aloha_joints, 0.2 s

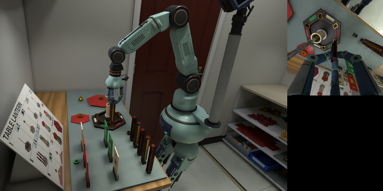R joints 3 14 113 0 48 -94, 428 -26 184, 0 -1 -100, -1 100 -1, 8, tips 0 -13 146, 10 6 146, -11 6 145. Torso joints 310. Base. Camera 664 823 626, -40 -82 -40, -92 38 13
[0.058, 0.245, 1.974, 0.000, 0.830, -1.634, 0.06, 0.000, -0.013, 0.146, 0.010, 0.006, 0.146, -0.011, 0.006, 0.145, 0.310, 0.000, 0.000, 0.000]

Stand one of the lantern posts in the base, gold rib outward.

[0.058, 0.253, 1.980, 0.000, 0.815, -1.633, 0.03, 0.000, 0.006, 0.135, -0.010, -0.009, 0.130, 0.010, -0.006, 0.130, 0.310, 0.000, 0.000, 0.000]
